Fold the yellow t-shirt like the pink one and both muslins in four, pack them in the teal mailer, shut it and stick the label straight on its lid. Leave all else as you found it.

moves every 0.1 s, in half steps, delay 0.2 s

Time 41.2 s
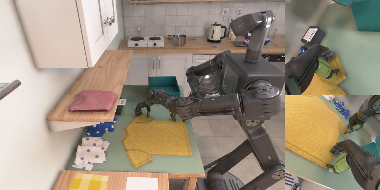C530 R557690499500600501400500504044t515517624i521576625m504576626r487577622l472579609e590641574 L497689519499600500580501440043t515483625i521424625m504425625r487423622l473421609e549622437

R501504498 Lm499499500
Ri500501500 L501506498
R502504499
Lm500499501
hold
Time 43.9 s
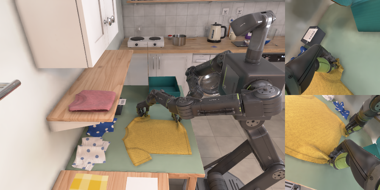C530 R553690499500600500400500504002t515533625i521551626m504549626r487547621l472550609e589640574 L497689519499600500580501440000t514464626i521449626m504451626r488453622l472450609e549622437

Rt506542478m501487493 Lt506457476i496524488m502512493
Li495523489
Li496523488m503510494
Lt506457476i496524488m503511494
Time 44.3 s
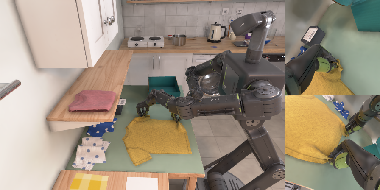C530 R553690499500600500400500504000t515538624i521551626m504549626r487547621l472549609e589640574 L497689519499600500580500440000t515462625i523450626m502453625r488453622l472451609e549622437

hold
hold
R502504499500500500500
hold
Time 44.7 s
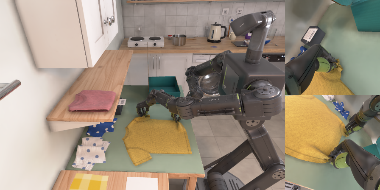C530 R553690499500600500400500504000t515539624i521551626m503549626r487547621l472549609e589640574 L497689519499600500580500440000t515462625i522450626m504453625r488453622l472451609e549622437

R502502499 L501498496502500499500
R503494497504498499500 L502482493504494499500e496504485
R505486495508498500500 L501466489508488498500e491504475
R506480492508500500500 L501458487510488497500
R506478490508500500500 L502458483508488500500
R505480488510500499500 L503460481508486500500
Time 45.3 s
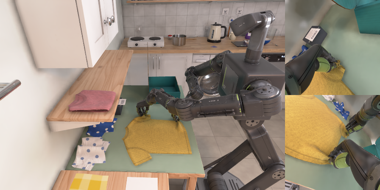C530 R553689499500600503400500504000t515539624i521552626m503549626r487547621l472549609e588641573 L497686518501600503582501443000t514461625i522450626m504453625r488453622l472451609e548623433

R505482488510500499500 L501462479508486498500
R505482488508500500500 L500464475508488498500
R505482486508500500500 L500466471510488497500
R504484484508500500500 L502470468510486497500
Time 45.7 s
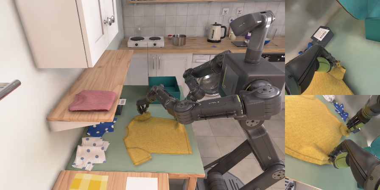C530 R554685497500600510400500504000t515539624i521552626m503549626r487547621l472549609e584643568 L497678515501600509588504452000t514461625i522450626m504453625r488453622l472451609e546621426

R504486482508500500500 L501472465508486498500
R504486482508500498500 L501474465508488498500
R504486478508500498500e463492469 L500476463508488498500
R505488472506498498500e421446468 L502480460508488498500
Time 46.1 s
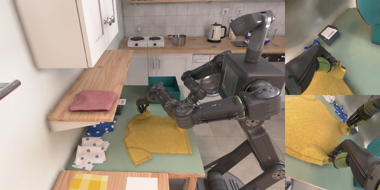C530 R554682495500599515400500504000t515539624i521552626m503549626r487547621l472549609e580645563 L497672508501599516592505461000t514461625i522450626m504453625r488453622l472451609e544620418

R504490478506500500500e399408465 L502482460508488498500
R503492487508502500500e417416462 L499486459507488496500
R502492485510502499500e439440459 L499488459507490496500
R504494482508500498500e454452454 L503492458507490496500
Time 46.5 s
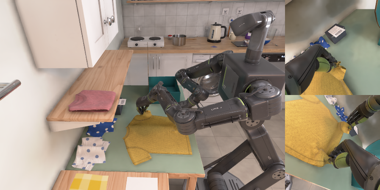C530 R555680491501598521400500503000t515539624i521552626m503549627r487547621l472549609e565635555 L497667501501598522595506470000t514461625i522450626m504452626r488453622l472451609e543621408

R504494482506500498500e464460460 L502492462506490498500
R503496489504500499500e481478476 L502494477504494499500
Re494492491
hold
